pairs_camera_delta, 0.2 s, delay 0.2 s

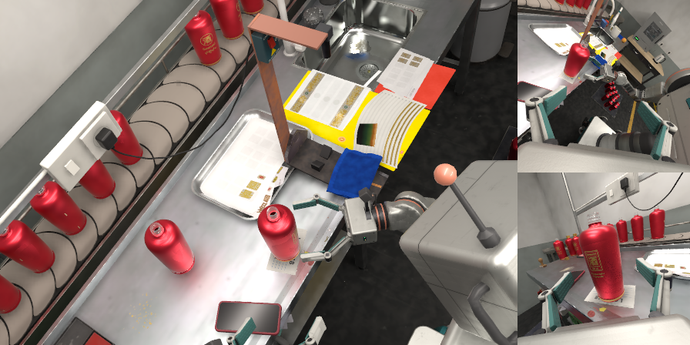R 96 140 1297, -98 18 9, -9 -82 57, 130. L 50 278 1007, 46 -45 77, 80 -16 -57, 144. Camera 1250, -19 -53 -82

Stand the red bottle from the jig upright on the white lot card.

R: position x=+39 y=-21 z=-26 rotation rx=+0.0 ry=-0.1 rz=-0.1 | L: position x=+0 y=+0 z=+0 rotation rx=+0.0 ry=-0.1 rz=+0.0
